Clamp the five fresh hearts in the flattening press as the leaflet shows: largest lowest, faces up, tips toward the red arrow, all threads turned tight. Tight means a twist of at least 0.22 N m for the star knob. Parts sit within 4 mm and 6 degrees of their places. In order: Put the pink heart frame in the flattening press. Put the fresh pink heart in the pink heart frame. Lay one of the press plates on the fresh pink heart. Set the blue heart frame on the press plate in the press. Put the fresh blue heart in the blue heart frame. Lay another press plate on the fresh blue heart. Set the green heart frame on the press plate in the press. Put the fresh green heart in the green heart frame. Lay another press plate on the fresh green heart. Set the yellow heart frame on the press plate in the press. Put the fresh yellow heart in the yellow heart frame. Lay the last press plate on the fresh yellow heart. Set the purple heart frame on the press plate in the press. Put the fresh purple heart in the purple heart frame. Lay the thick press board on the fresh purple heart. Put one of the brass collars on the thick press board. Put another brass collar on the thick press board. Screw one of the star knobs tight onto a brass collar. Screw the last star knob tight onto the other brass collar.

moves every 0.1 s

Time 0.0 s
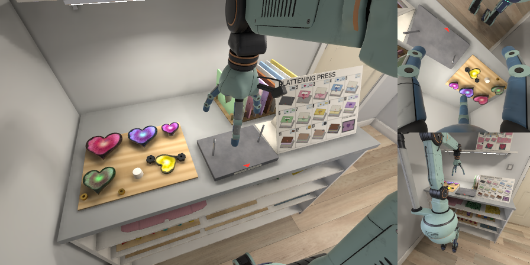C546 R523582343500600499411500454142t500418647i571541647m429541647e543507260 E473546

hold
R500497500
R500490500e500491500
R500481501e500481500
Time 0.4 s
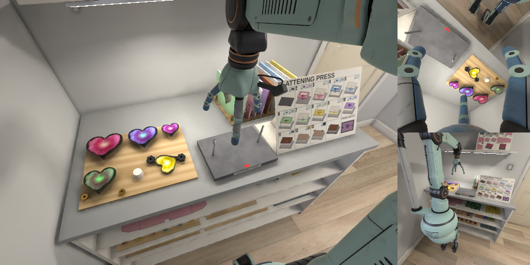C546 R523581344500600500411500454142t500418647i571541647m429541647e542508261 E473546

R499475502e500476500
R499475502500500500500e501476500
R500476500e501476499
R500480499e501476500
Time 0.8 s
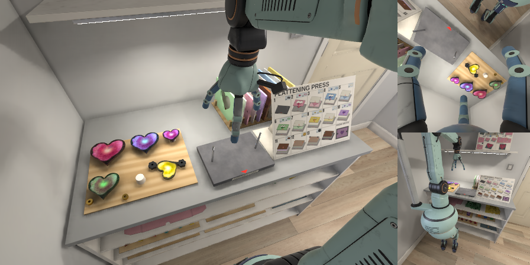C546 R523580344500600500411500454142t500418647i571541647m429541647e542508261 E473546

R500487500e500477501
R500496500e500485502
R500502499
R501502498
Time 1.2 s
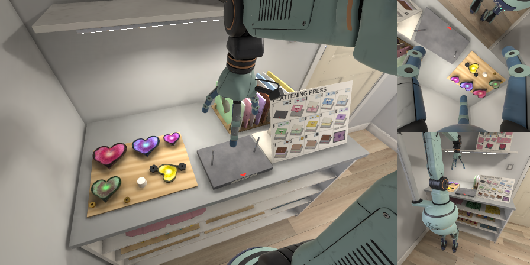C546 R523584344500600499411500454142t500418647i571541647m429541647e543506261 E473546

R502498497500500500500
hold
R498500503t500504500i496498500m504498500
R495509506500497500500t500512500i490494500m510494500
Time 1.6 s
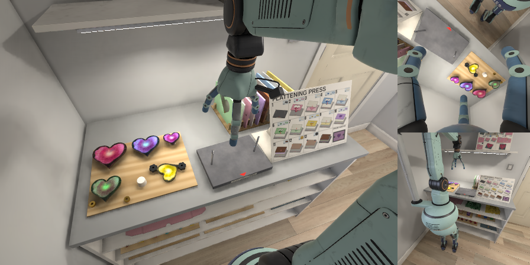C546 R522584345500600499411500454142t500420647i569540647m431540647e542506261 E473546

R491520508500494500500i490494500m510494500
R485532513500490500500t500510499i491495499m509495499
R481541518501487500500t500507500i491495500m509495500
R479547521501486500500t500506500i490495500m510495500
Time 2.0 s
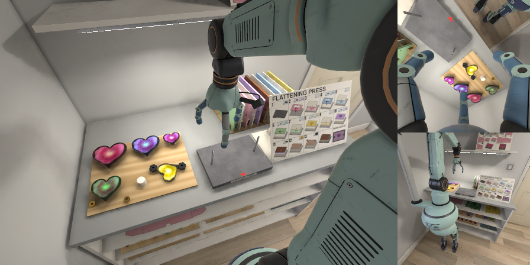C546 R515599351501600499420500440114t500434647i556532647m444532647e540507271 E473546

R478549521501485501500t500505500i490494500m510494500
R477548520501485501500t500506500i490494500m510494500
R478547520501485500500t500507500i490494500m510494500
R478548520501485500500t500508500i490494500m510494500
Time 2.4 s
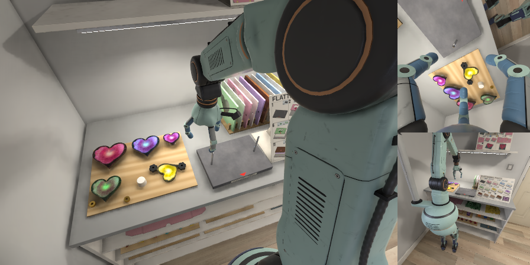C546 R506621360501600499436500423091t500441647i544526647m456526647e532512289 E473546

R479546520501486501500t500508500i490494500m510494500
R483537516501488501500t500509500i490494500m510494500
R488526511501492501500t500509500i490494500m510494500
R494514506501496501500t500509500i489494500m511494500
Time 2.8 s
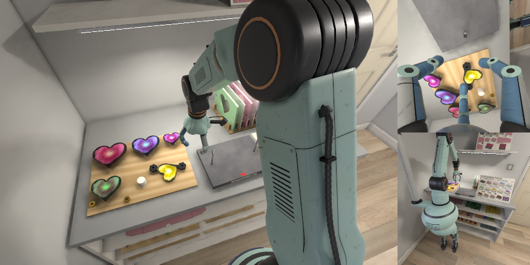C546 R499635366500600500448500414067t500452647i533519647m467519647e526519302 E473546

Rt500512500i489494500m511494500
R500500500t500512500i489494500m511494500
Rt500512500i489494500m511494500
Rt500512500i495497500m505497500
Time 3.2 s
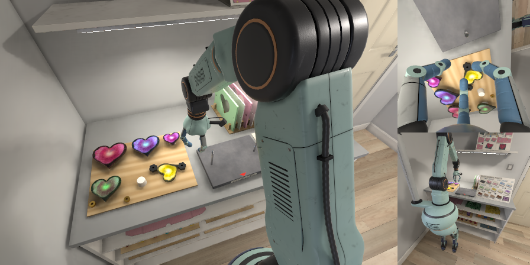C546 R499636367500600500449500414038t500466647i521512647m479512647e525520303 E473546

Rt500512500i495497500m505497500
Rt500513500
Rt500503499i494496498m506496498
Rt500503500i498499500m502499500 B500500499
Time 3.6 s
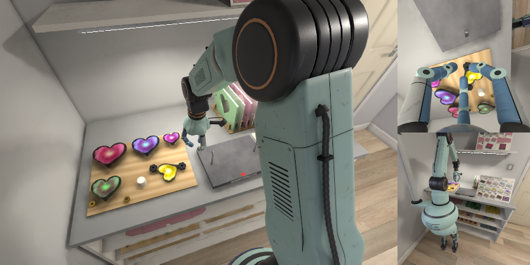C546 R499636367500600500449500414024t500477646i516509646m484509646e525520303 E473546

Rt500506498i492495497m508495497 B501499490
Rt500514495i486492492m514492492 B503498474
Rt500501499i499500499m501500499 B505497458
Rt500498501i506504502m494504502 B506497451
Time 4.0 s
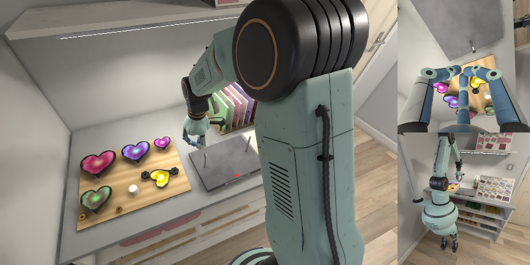C546 R499636367500600500449500414007t500485644i509505643m491505643e525520302 E473546

B505497456
Rt500498502i506503503m494503503 B503498470
hold
hold
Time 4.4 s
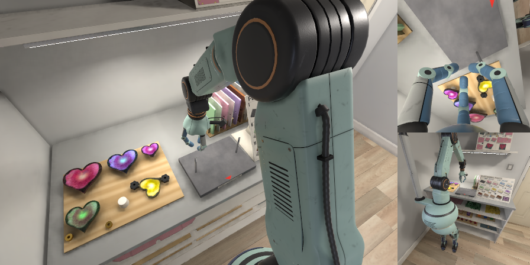C546 R499636367500600500449500414022t500481647i517510647m483509647e525520303 E473546

hold
hold
hold
hold
R500512499
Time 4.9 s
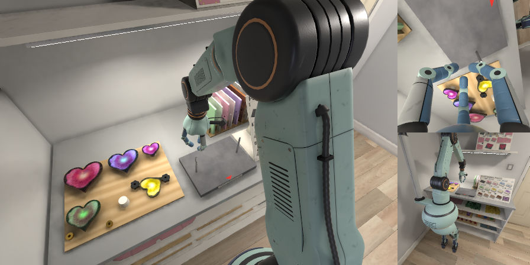C546 R499636367500600500449500414022t500481647i517510647m483510647e525520303 E473546

R499524498
R499530499
R499531500500499500500
R500530499
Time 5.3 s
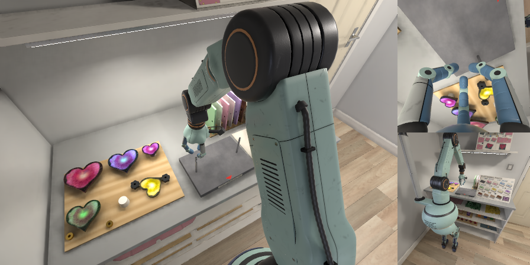C546 R499648366500600500449500414022t500481647i517510647m483510647e523524309 E473546

R500526499
R496516498
R492506496
R490501494
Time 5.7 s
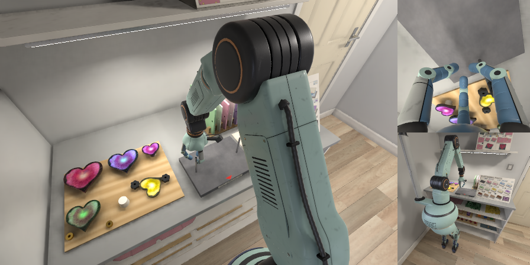C546 R497656365500600500450500414022t500481647i517510647m483510647e520528313 E473546

R488500493
R485500492
R482500490i496506500
R480500489i492511500
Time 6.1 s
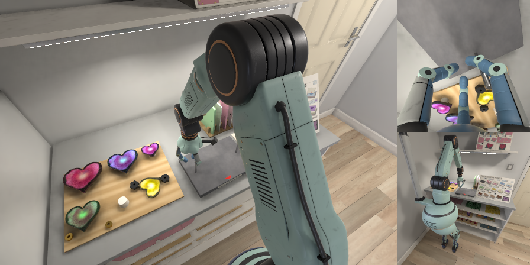C546 R492656362500600500451500413028t500481647i528494646m483510647e517527311 E473546

R479500489i486518501
R478500489i481523501
R479500489i478525500
R491499496i477526500
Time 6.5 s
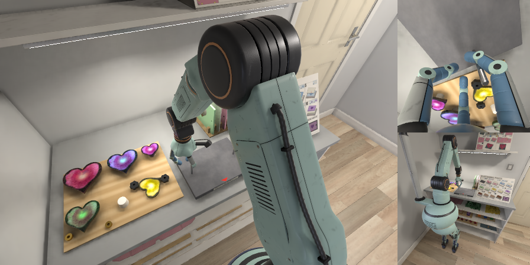C546 R486656359499600500452500412031t500481647i531491645m483510647e514527309 E473546

R504498503i475528499
R510494506i475528498
R510488506i478524496
R505471503i482518496
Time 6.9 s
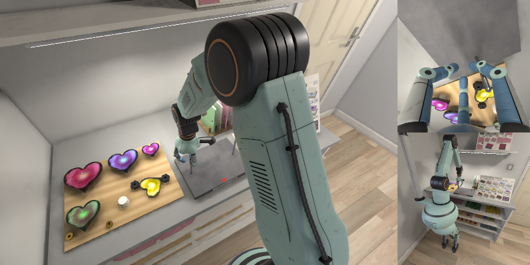C546 R490654361499600500451500413023t500481647i519508647m483510647e518526309 E473546

R500457500i485514496
R498458499
R497466499i492508498
R499481500i506496502
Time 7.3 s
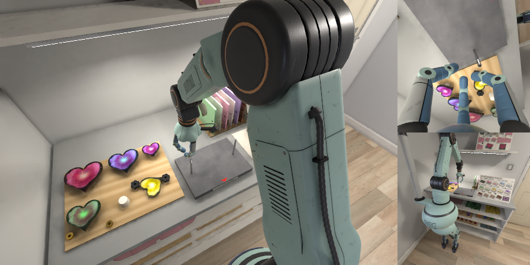C546 R491637362500600501450500413025t500481647i503523643m483509647e523520302 E473546

Ri510490503
Ri510491503
Ri507493502
R500501501i505495501
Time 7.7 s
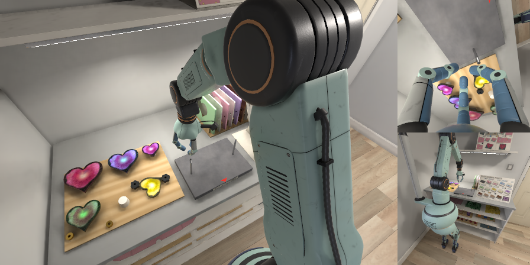C546 R491636362500600500450500414022t500481647i513514646m483509647e523519301 E473546

R505508504500501500500
R510517507500502500500
R510525507
R506530505
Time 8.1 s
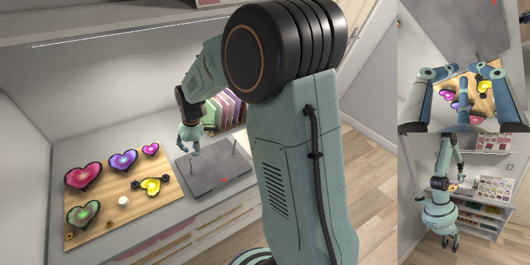C546 R494642364500600500448500415022t500481647i516510647m483509647e522522305 E473546

R503531502
R501529500
R497521498
R493511496
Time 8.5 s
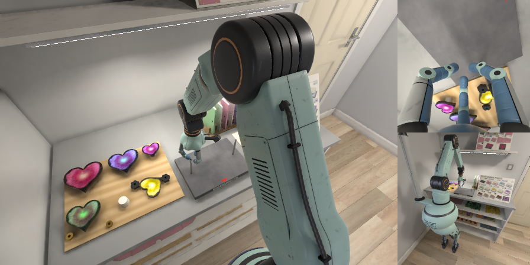C546 R495654364500600500448500415022t500481647i517510647m483509647e519527312 E473546

R491504495
R489501494500501500500
R487500493
R485500492
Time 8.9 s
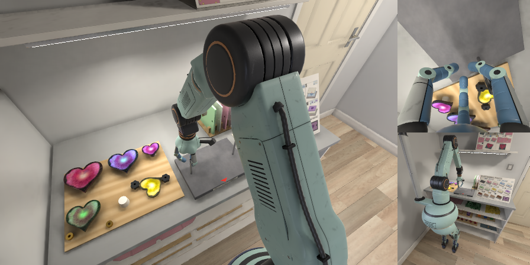C546 R490656362500600500448500415023t500481647i519505647m483509647e517528311 E473546

R483500491i498503500
R481500490i494510500
R480500490i489516501
R482500491i484522501
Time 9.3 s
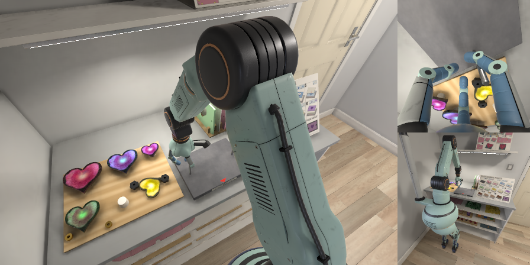C546 R484656359500600500449499414031t500481647i532491645m483509647e514528309 E473546

R491499497i480524501
R502499503i478526500
R510499507i477526499
R513498508i479523498
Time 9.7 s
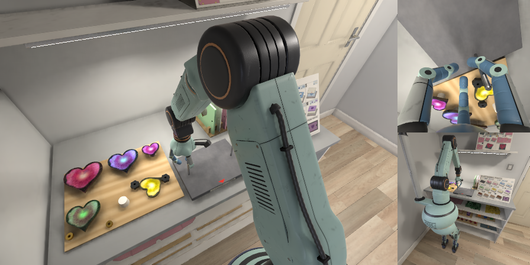C546 R487656360500600500449499414025t500481647i523504647m483509647e515528310 E473546

R513493508i482517497
R511486508i486512496
R507471505i490506497
R503459502i495502498
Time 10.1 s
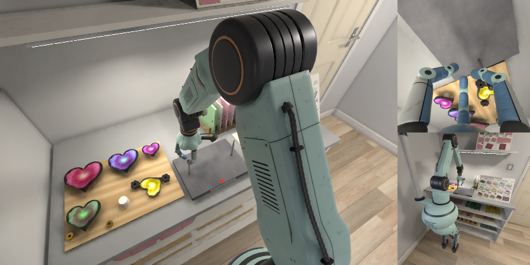C546 R492649363500600500448500415024t500481647i506521644m483509647e520525308 E473546

R501460499i500499500
R500470499i506494502
R500484500i510490503
R500495501i510491503
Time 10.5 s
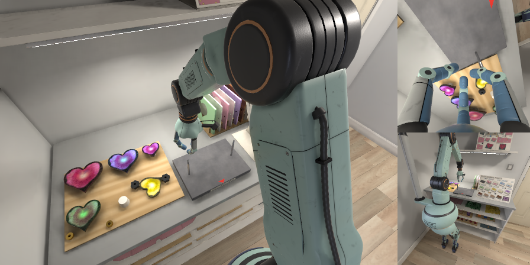C546 R492636363500600500447500415022t500481647i508517645m483509647e523520302 E473546

hold
hold
R503496507500508500500t500496500i505501500m497502500
R507490517500517501500
